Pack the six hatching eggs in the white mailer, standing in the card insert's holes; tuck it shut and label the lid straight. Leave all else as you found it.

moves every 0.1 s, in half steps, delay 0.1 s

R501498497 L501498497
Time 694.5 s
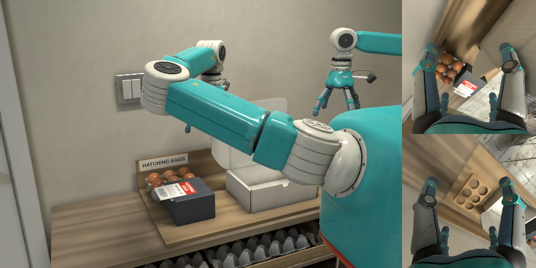C518 R604572519500600500402500478126t500427623i572500623m500572623r428500623e673531501 L505579501500600500597500523126t500573623i573500623m500427623r427500623e480535434

L502498499
R504496498 L503496501 B500500503
R506496499500502500500 L504496503500502500500 B500500506
R506498499 L505496502 B500500510
R507498497 L506496504 B500500513
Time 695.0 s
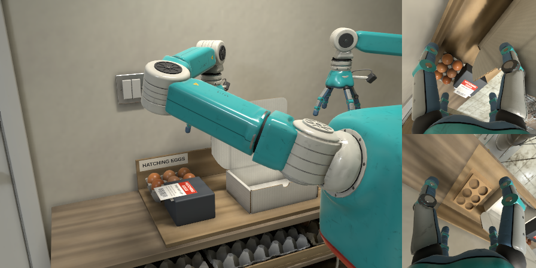C518 R604572520500600500402500478126t500427623i572500623m500572623r428500623e674531502 L505579501500600499597500523126t500573623i573500623m500427623r427500623e481535434

R510496498500502500500 L510496506500502500500 B500501515
R515496499500504500500 L512498512500504500500 B500501517
R520498500500506500500 L517498516500506500500 B500502519
R521498499500506500500 L518496520500506500500 B500503520
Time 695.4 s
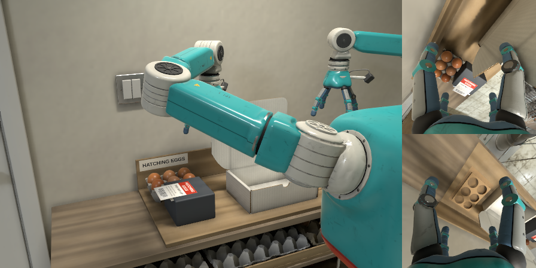C518 R602572519500600500403500476126t500427623i572500623m500572623r428500623e672531504 L504579498500600499597500525126t500573623i573500623m500427623r427500623e481536431

R524496500500506500500 L522496523500506500500 B500504520
R529496500500508500500 L524498526503508501500 B500505521
R531496501500508500500 L524498526503508501500 B500505523
R531496501500508500500 L524496526500508500500 B500506523
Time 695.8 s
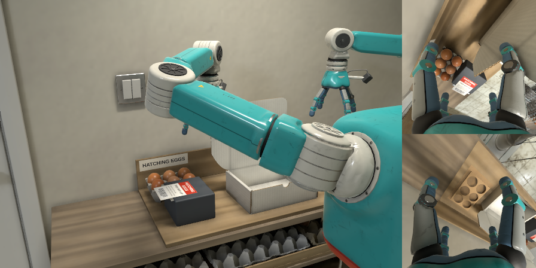C518 R601572519500600500403499475126t500427623i572500623m500572623r428500623e672531509 L503579497500600500597500526126t500573623i573500623m500427623r427500623e483536429

R531498501502508499500 L527496529500510500500 B500508522
R531498501500508500500 L528498531500510500500 B500509522
R533498500500510500500 L528498531500508500500 B500510522
R531496501500510500500 L524496528500508500500 B499511521
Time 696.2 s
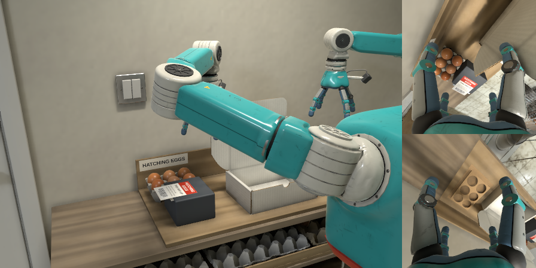C518 R600573519500600500403500474126t500427623i572500623m500572623r428500623e672531514 L503579497500600500597500526126t500573623i573500623m500427623r427500623e487536428

R531496501500508500500e530494499 L524496528500508500500 B499512519
R530496497500506500500 L525496526500508500500 B500512520
R526496499500506500500 L522498523502508499500 B500513518
R522498500500508500500 L519500522502506499500 B500514515
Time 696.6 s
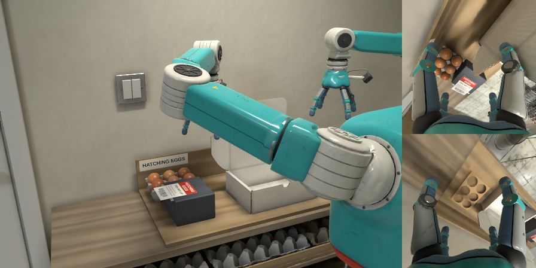C518 R601572519499600500403499474126t500427623i572500623m500572623r428500623e673530517 L503579497500600499596500526126t500573623i573500623m500427623r427500623e491536427

R524498500500508500500 L521496521501506502500 B501515514
R521496499500506500500 L518496518501506502500 B501516510
R520498500500504500500 L515498517500506500500 B501516506
R517496499500504500500 L513496514 B501516506
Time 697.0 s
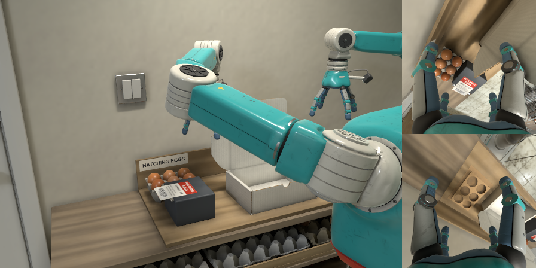C518 R602573519500600500403500476126t500427623i572500623m500572623r428500623e674530520 L504579498500600500597500525126t500573623i573500623m500427623r427500623e494537427

R510496498 L510496506500502500500
R508496498500502500500 L506498504500502500500
R508498498 L506498504500502500500
R506498499500502500500 L504498505500502500500
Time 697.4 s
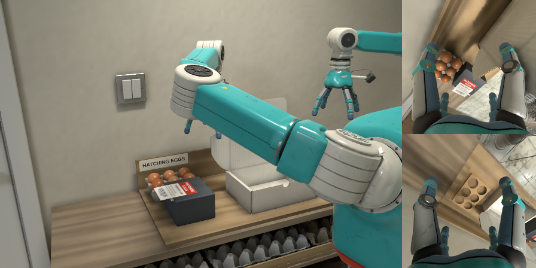C518 R603572519500600500403499477126t500427623i572500623m500572623r428500623e675530520 L505579499500600500597500524126t500573623i573500623m500427623r427500623e496537429

L504496503
hold
hold
hold
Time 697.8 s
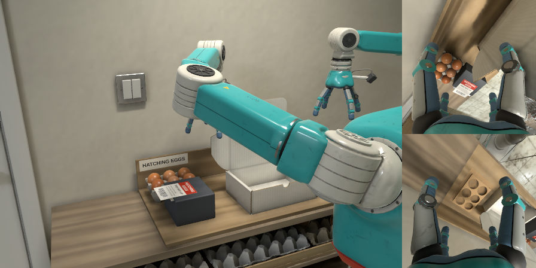C518 R604572519500600500402499478126t500427623i572500623m500572623r428500623e676530520 L505579500500600500597500523126t500573623i573500623m500427623r427500623e497537430

Rt500495497i499500499m500506497r501500499 B500500500
Rt500486492i492500502m500516491r508500502
Ri481500505m500516491r519500505
R504496498i481500504m500514491r519500504 L503498501
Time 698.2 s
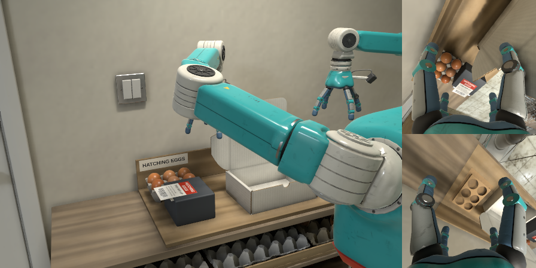C518 R604572518500600500403500477126t500422620i570500623m500578621r430500623e676530520 L505579499500600500597500523126t500573623i573500623m500427623r427500623e497537429

Ri481500503r519500503
R502498499i480500501r520500501
Ri481500500r519500500 L503496496
Ri481500499r519500499
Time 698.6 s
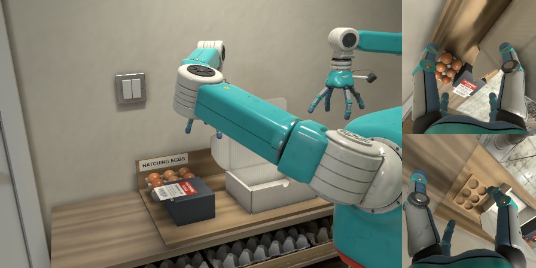C518 R604572519500600500403500478126t500414615i548500628m500591612r452500628e676530520 L505579500500600500597500523126t500573623i573500623m500427623r427500623e497537429

Ri481500497r519500497 L502496499
Ri483500496r517500496
Ri487500496r513500496
hold
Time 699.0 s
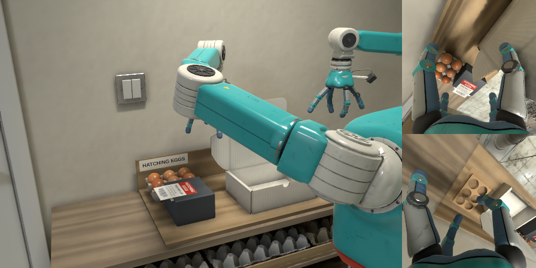C518 R604572519500600500403500478126t500414615i528500626m500592612r472500626e676530520 L506579500500600500597500523126t500573623i573500623m500427623r427500623e497537430

Ri497500499r503500499
L499498498
R499496498t500499500 L498498496
R500494496t500498499
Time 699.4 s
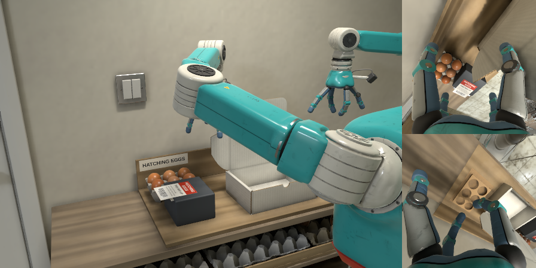C518 R604572519500600500403500478126t500413615i519500623m500592612r481500623e676530520 L506579500500600500597500523126t500573623i573500623m500427623r427500623e497537430

hold
hold
hold
R498504501501494502500 L487494506500496500500t500492500i491500500m500509500r509500500
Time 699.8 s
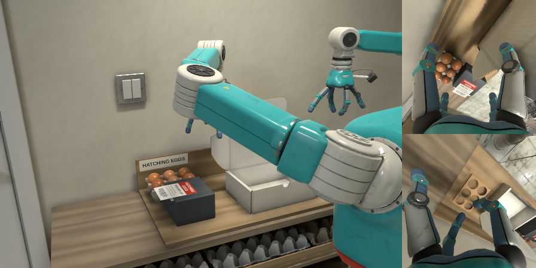C518 R604572518500600500403500478126t500412614i519500623m500592612r481500623e676530520 L506579500500600500597500523126t500573623i573500623m500427623r427500623e497537430

R496510502501486502500 L472494511500490500500t500488500i488500500m500512500r512500500
R495518503501478502500 L467496505500480500500t500489500i489500500m500511500r511500500
R493522503502472504500 L465496492500472500500t500491499i490500499m500510499r510500499
R493524503503466505500 L465498483500466500500t500494500i489500500m500511500r511500500
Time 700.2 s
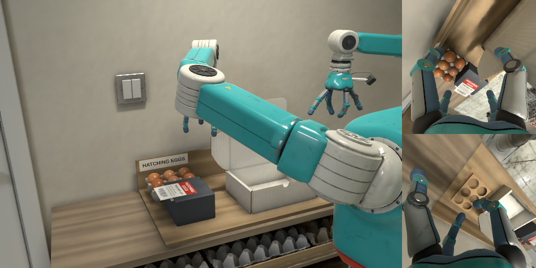C518 R603575519499600500405499468126t500412614i519500623m500592612r481500623e676532521 L501579502500600499595500531110t500562623i562500623m500438624r438500624e498537431

R493524503503464505500 L468500480501462502500t500495500i489500500m500511500r511500500
R491524504504464505500 L471500481501462502500t500495500i488500500m500512500r512500500
R493522503504464503500 L473500480500462500500t500493500i488500500m500512500r512500500
R495520503502464504500 L474500482500462500500t500492500i488500500m500512500r512500500
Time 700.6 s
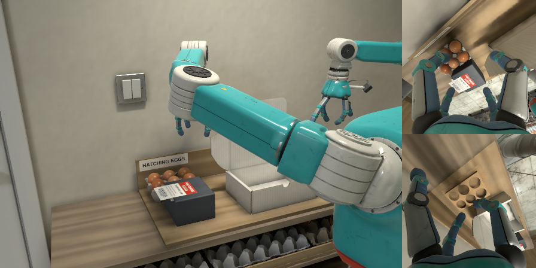C518 R601581521495600501417496444126t500412614i519500623m500592612r481500623e676537522 L493579498500600500583500556091t500555623i549500623m500451623r451500623e495537427

R495518503503464505500 L476500483500464500500t500492500i488500500m500512500r512500500
R495516504503464505500 L476500483500462500500t500492500i495500500m500505500r505500500
R495514503503464505500e504512503 L479500483500462500500t500492500i495500500m500505500r505500500
R495514503503464505500e504512503 L480502485500462500500t500488500i496500500m500504500r504500500
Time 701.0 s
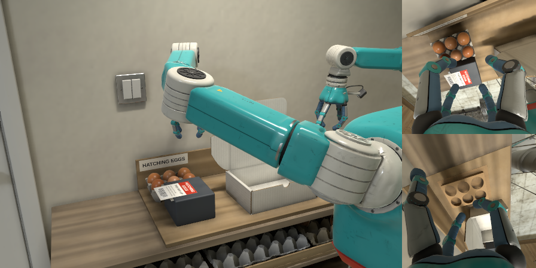C518 R600585522492600501433495426126t500412614i519500623m500592612r481500623e676541524 L488580495500600500566500575071t500546623i538500623m500463623r462500623e492537423

R497514504503464505500e504512503 L483502488500464500500t500497500i493500499m500507499r507500499
R497514504503464505500 L484502490500464500500t500487497i477500493m500523493r523500493
R496516502504464503500 L483504488500462500500t500498500i498500500m500502500r502500500
R495516503504464503500 L486506489500462500500t500487497i488500496m500512496r512500496
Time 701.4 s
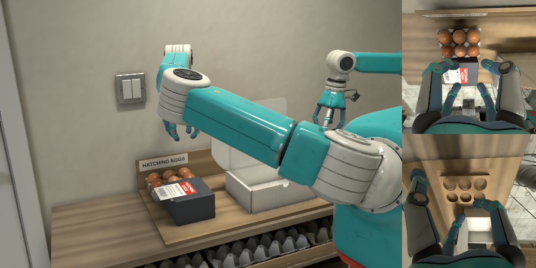C518 R598589523487599500460495409126t500412614i519500623m500592612r481500623e677543524 L483581492500600499539500592051t500536623i528500622m500472622r472500622e490537421

R495518503503464505500 L489506492500462500500t500501501i511500503m500489503r489500503
R495520503503464505500 L492506493500462500500
R495520503503464505500 L492506493500462500500
R493522503503464505500 L493508494500464500500
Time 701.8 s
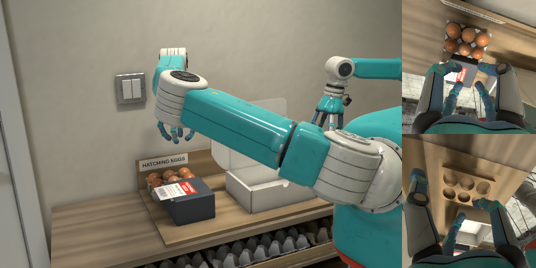C518 R597594524484599498487496401126t500412614i519500623m500592612r481500623e677548525 L481583490500600499510500600045t500530622i528500622m500472622r472500622e489538419

R493526503503464505500 L496510495501464502500
R491530504502464504500 L499510498501462502500
R491532504504464503500 L499512498500462500500
R490536502504466505500 L500514500500462500500
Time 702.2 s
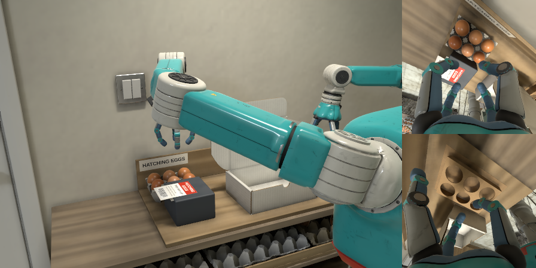C518 R595600525482598495514497401126t500412614i519500623m500592612r481500623e677553526 L479585489500600500481500598052t500532623i533500623m500467623r467500623e488539418

R489540501503472505500 L504514500500462500500
R491536500501482502500e494514501 L507516501500462500500
R495528498e494512501 L508518503500462500500
R496512497e496508502 L509520505500464500500e502506504
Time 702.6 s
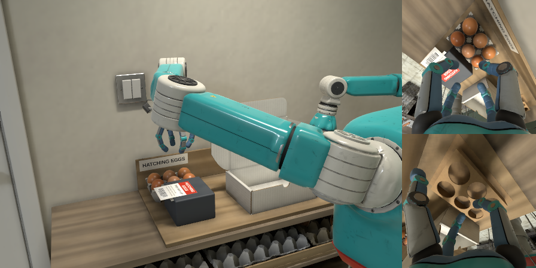C518 R593608526481598493534500406126t500412614i519500623m500592612r481500623e675558526 L479589490500600500457500590052t500532623i533500623m500467623r467500623e488540418

R501506497 L512520506500464500500e503502505
R501498497501500502500 L514520507502462499500
R501498497 L514526507500462500500
L515526508500462500500
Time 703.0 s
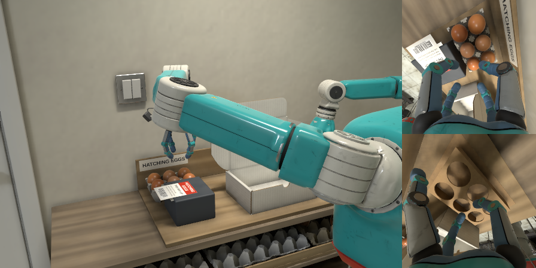C518 R592611526481598493535500406126t500412614i519500623m500592612r481500623e675559526 L482594491500600500433500575052t500532623i533500623m500467623r467500623e488541419

L518528509500464500500
L520532508500466500500
L517532508500470500500
L512530506500478500500
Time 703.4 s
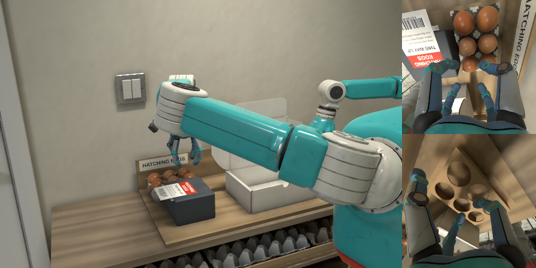C518 R592611526480598493535500406126t500412614i519500623m500592612r481500623e675559526 L486602493500600500413500550052t500532623i533500623m500467623r467500623e489544422

L508526503501488502500
L504516498
L501506497
hold
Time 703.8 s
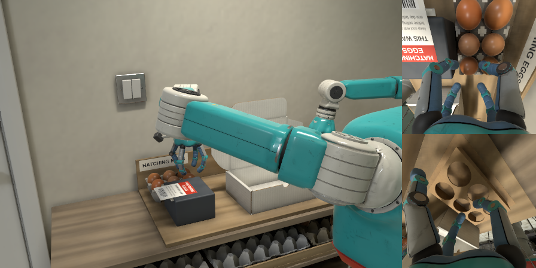C518 R592611526480598493535500406126t500412614i519500623m500592612r481500623e675559526 L487608495499600500408500540052t500532623i533500623m500467623r467500623e489547423

hold
hold
hold
hold
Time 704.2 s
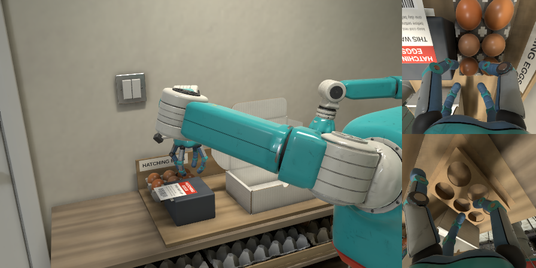C518 R592611526480598493535500406126t500412614i519500623m500592612r481500623e675559526 L487608494499600500408500540052t500532623i533500623m500467623r467500623e489547423

L501492497
hold
hold
hold
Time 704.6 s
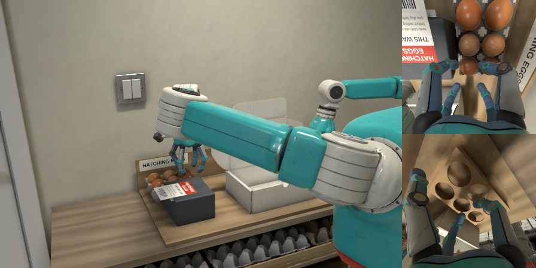C518 R592611526480598493535500406126t500412614i519500623m500592612r481500623e675559526 L487608494499600500408500540052t500532623i533500623m500467623r467500623e489546423

R496512497
R494528496
R494536496
R494536496
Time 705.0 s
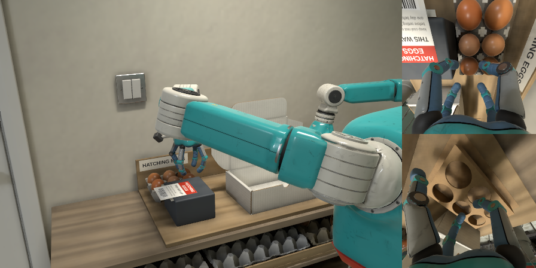C518 R591616525480598493535500406126t500412614i519500623m500592612r481500623e674561526 L487608494499600500408500540052t500532623i533500623m500467623r467500623e489547423

R494530496
R496524495
R498512496
hold
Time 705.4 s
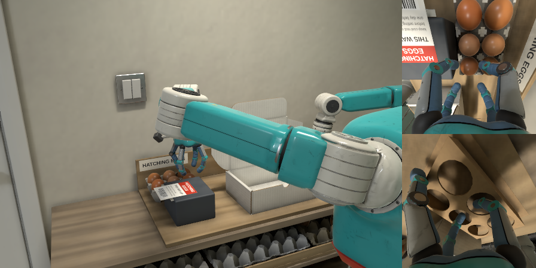C518 R590622525481598493535500406126t500411614i519500623m500592612r481500623e672565526 L487608494499600500408500540052t500532623i533500623m500467623r467500623e489547423

Rt500499500
hold
Rt500508505i492500500r508500500
Rt500501500
